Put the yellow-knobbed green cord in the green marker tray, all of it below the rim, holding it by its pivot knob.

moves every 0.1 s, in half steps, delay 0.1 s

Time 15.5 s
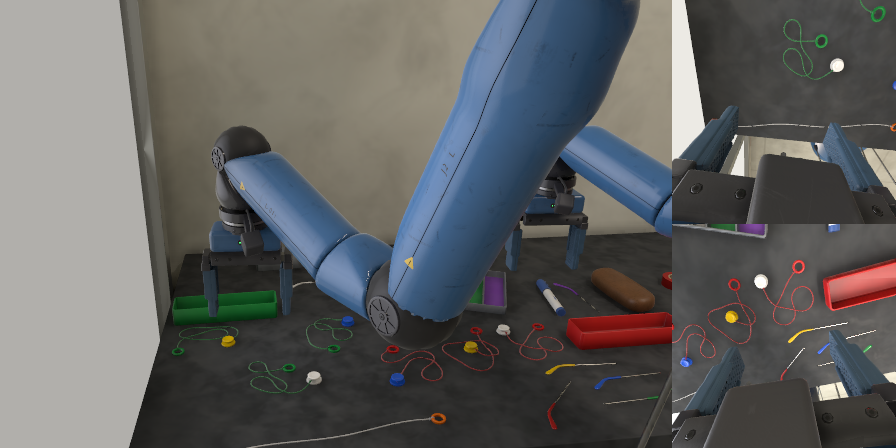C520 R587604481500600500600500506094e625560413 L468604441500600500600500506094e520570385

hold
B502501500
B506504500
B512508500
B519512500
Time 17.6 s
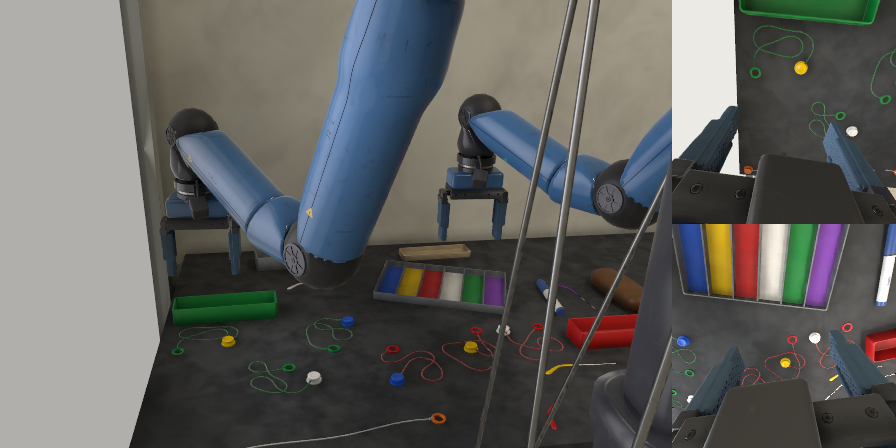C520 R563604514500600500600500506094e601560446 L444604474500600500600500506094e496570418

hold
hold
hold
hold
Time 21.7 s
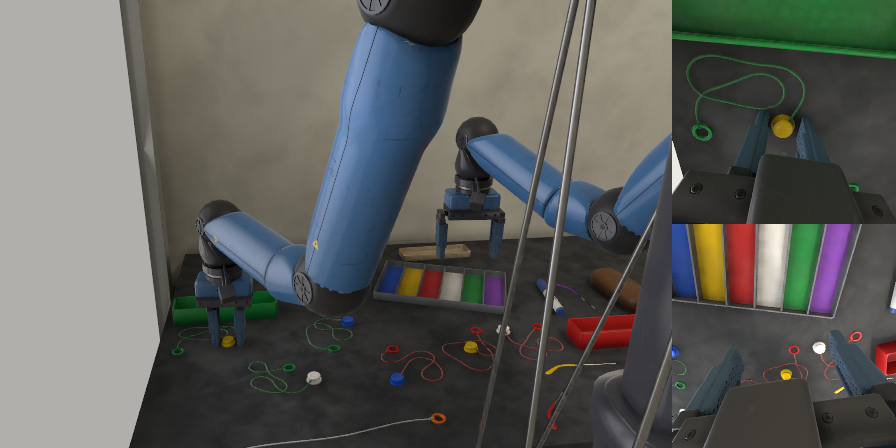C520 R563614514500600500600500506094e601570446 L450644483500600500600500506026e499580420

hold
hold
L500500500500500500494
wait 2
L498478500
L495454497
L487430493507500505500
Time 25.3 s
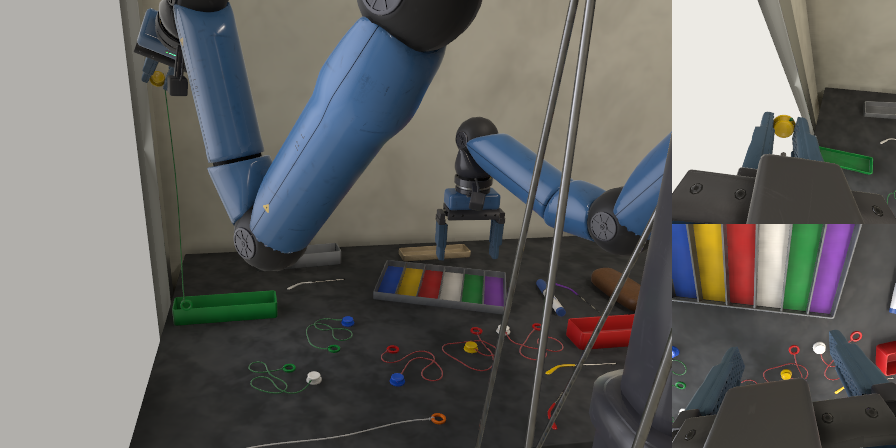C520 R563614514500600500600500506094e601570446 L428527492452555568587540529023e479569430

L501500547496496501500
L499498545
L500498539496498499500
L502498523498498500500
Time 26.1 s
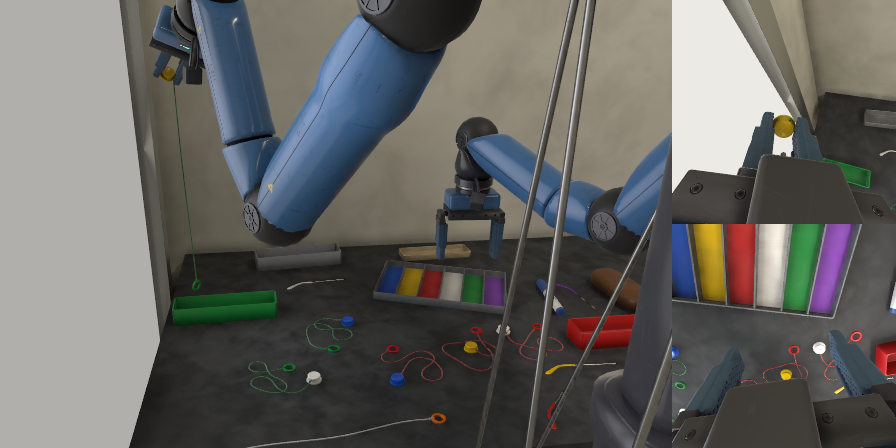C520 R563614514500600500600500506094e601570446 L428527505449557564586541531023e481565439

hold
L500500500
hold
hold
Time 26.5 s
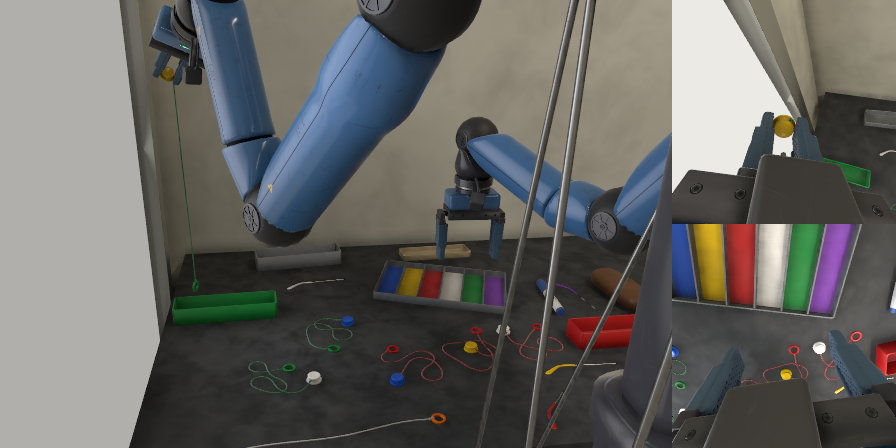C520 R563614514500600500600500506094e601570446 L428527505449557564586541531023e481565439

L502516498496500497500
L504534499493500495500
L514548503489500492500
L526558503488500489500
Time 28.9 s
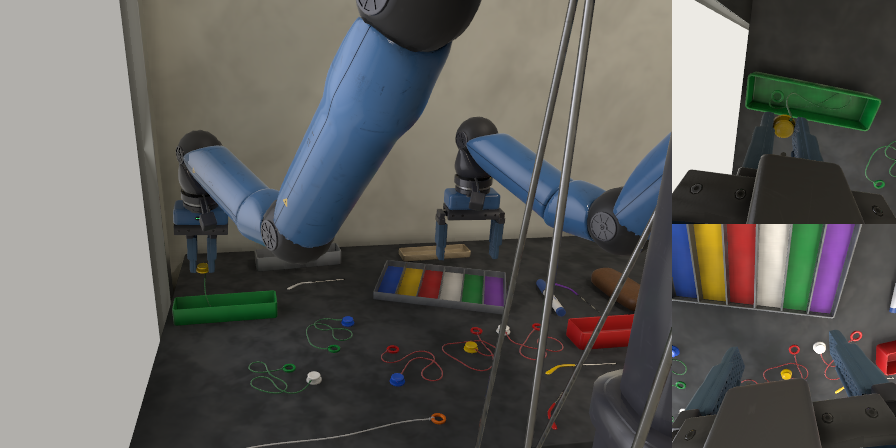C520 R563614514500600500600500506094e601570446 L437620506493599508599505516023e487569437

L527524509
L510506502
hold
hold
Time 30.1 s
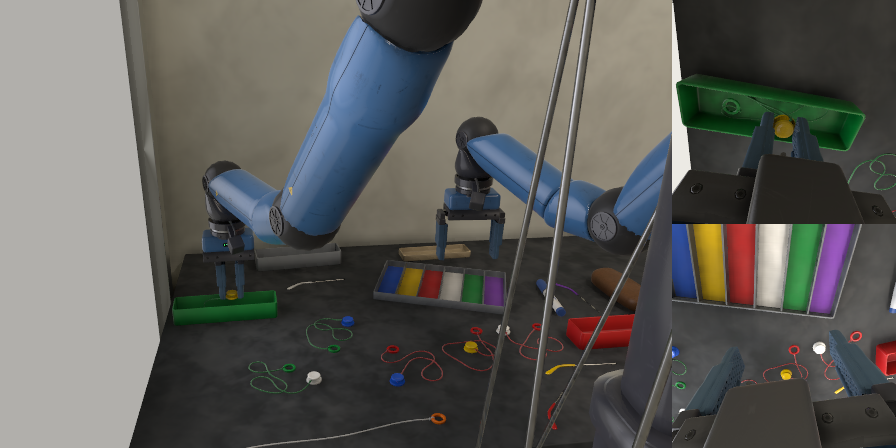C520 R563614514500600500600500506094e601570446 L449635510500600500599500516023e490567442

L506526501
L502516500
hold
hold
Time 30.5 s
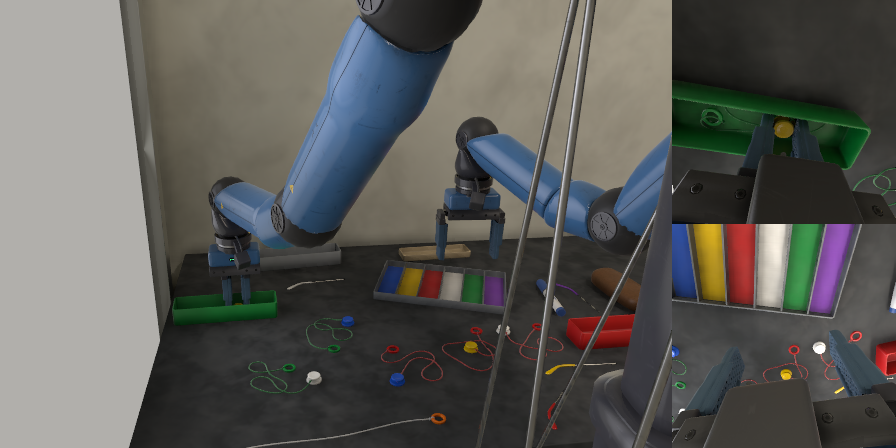C520 R563614514500600500600500506094e601570446 L450642510500600500599500516023e490566443

hold
L500500498
L500500498500500500513
hold
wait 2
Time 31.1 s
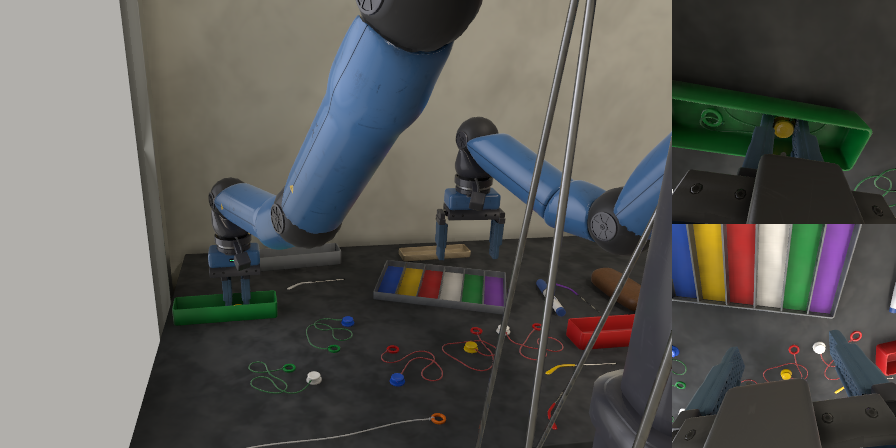C520 R563614514500600500600500506094e601570446 L450642510500600500599500516023e490567443

hold
hold
L500496500
L500482500
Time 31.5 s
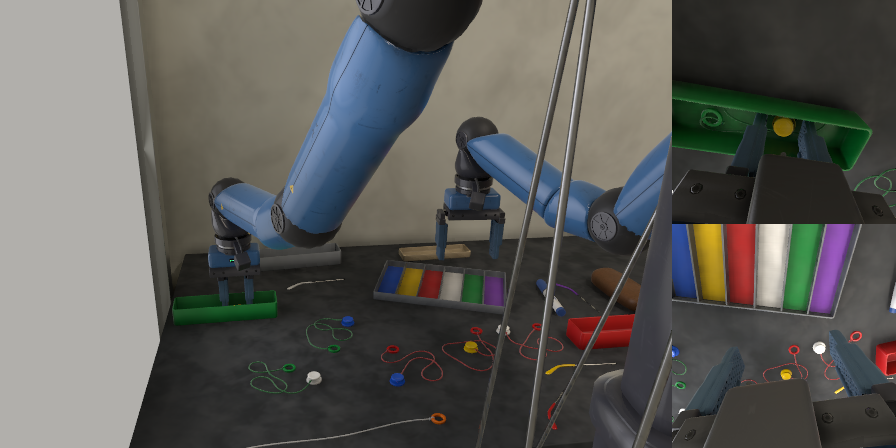C520 R563614514500600500600500506094e601570446 L450642510500600500599500516036e490567443

L500462500
L500436500
L500416500
L500412498
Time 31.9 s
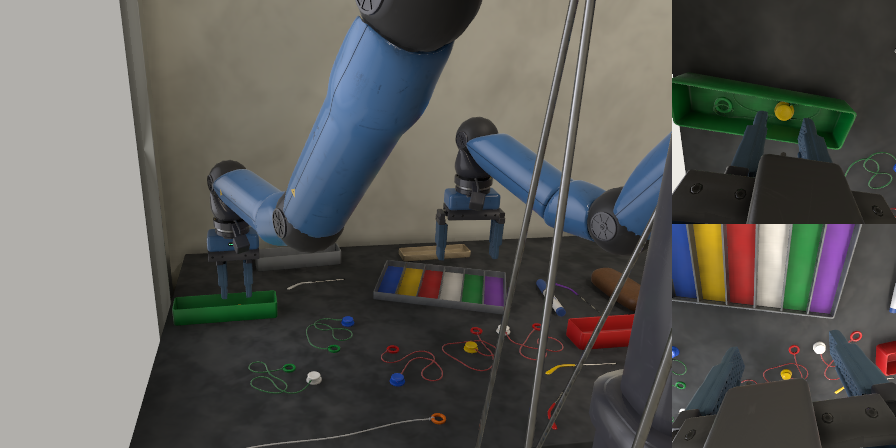C520 R563614514500600500600500506094e601570446 L450631510500600500599500516036e491568441

L500420498
L500440500
L500460502
L500480500
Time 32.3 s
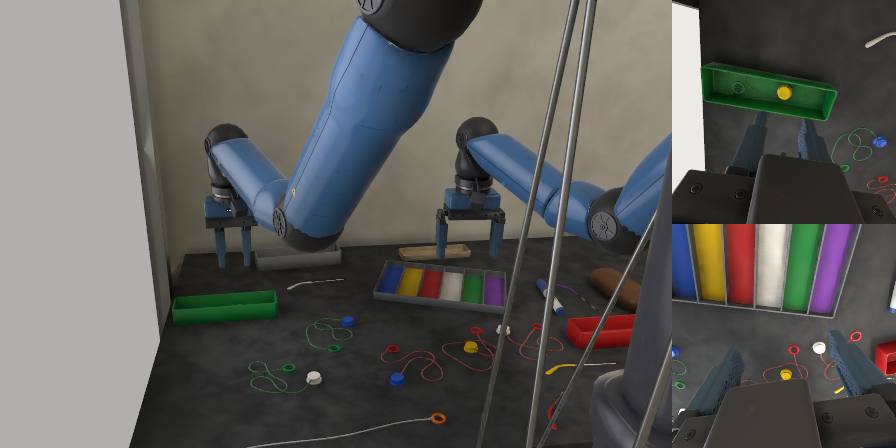C520 R563614514500600500600500506094e601570446 L450616510500600500599500516036e491568441

hold
hold
hold
hold
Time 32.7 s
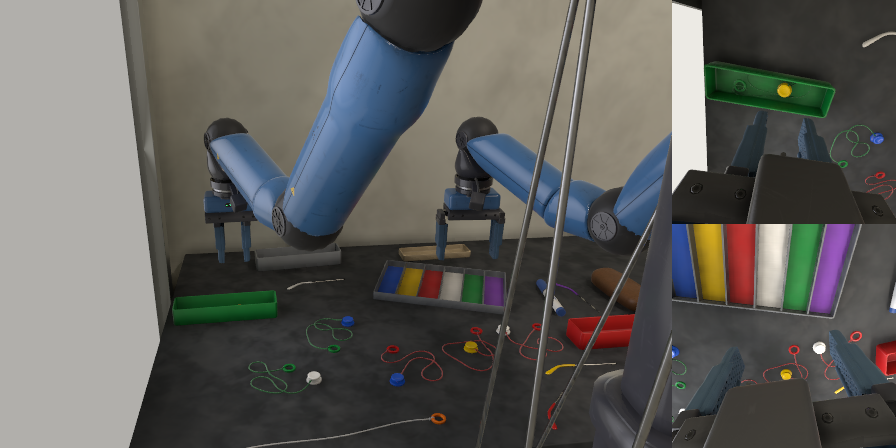C520 R563614514500600500600500506094e601570446 L450614510500600500599500516036e490567442

hold
hold
hold
hold
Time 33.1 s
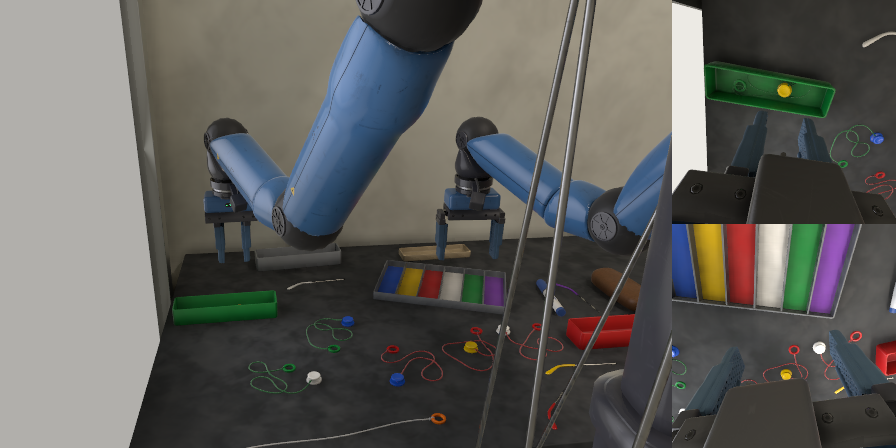C520 R563614514500600500600500506094e601570446 L450614510500600500599500516036e490567442

done
